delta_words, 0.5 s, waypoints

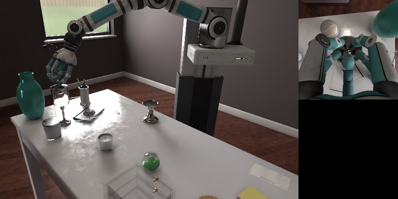R -424 324 937, -36 87 -33, 16 40 90, 32, tips 0 -26 147, 25 -8 147, 14 20 147, 12 -17 94, -24 -8 147. Camera 564, 1 41 91, 100 -3 0

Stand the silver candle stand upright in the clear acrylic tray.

R right 21 up 41 away 10 ccw 1 open 33t500484500i515495500m510514499r463551552l484495499
